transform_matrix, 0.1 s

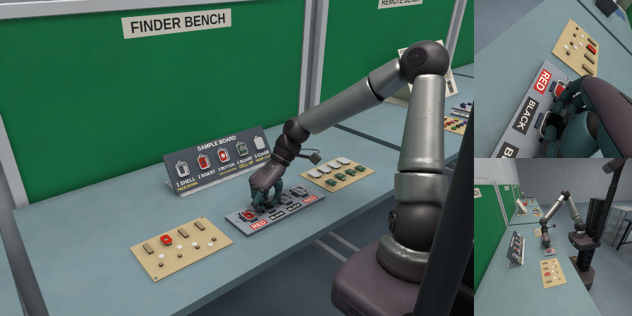R 430 103 17, 0 1 -100, 0 100 1, 9, tips 18 30 106, 18 64 108, 7 44 70, -9 40 62, -21 39 56. Base. Camera -223 682 625, 72 -53 -46, -60 -80 -1
matrix: -1.000 0.003 0.000 0.430 0.003 1.000 0.011 0.103 0.000 0.011 -1.000 0.017; gripper: 0.009; thumb: 0.018 0.030 0.106; index: 0.018 0.064 0.108; middle: 0.007 0.044 0.070; ring: -0.009 0.040 0.062; little: -0.021 0.039 0.056
base: 0.000 0.000 0.000

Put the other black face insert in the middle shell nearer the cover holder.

matrix: -1.000 0.003 0.000 0.430 0.003 1.000 0.012 0.102 0.000 0.012 -1.000 0.016; gripper: 0.005; thumb: 0.018 0.032 0.105; index: 0.018 0.060 0.106; middle: 0.007 0.044 0.067; ring: -0.009 0.040 0.060; little: -0.021 0.040 0.054
